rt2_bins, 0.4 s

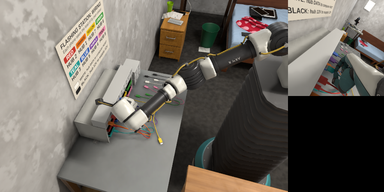R 150 -760 943, -5 -18 -98, -99 10 3, 0, tips 17 38 107, 19 52 109, 6 46 62, -10 43 55, -22 42 51. Base. Camera 723 -564 1768, -64 -10 -76, -16 99 0

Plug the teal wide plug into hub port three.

0 128 125 129 128 128 128 254 128 130 126 129 126 126 128 128 128 128 128 128 128 128 128 128 128 128
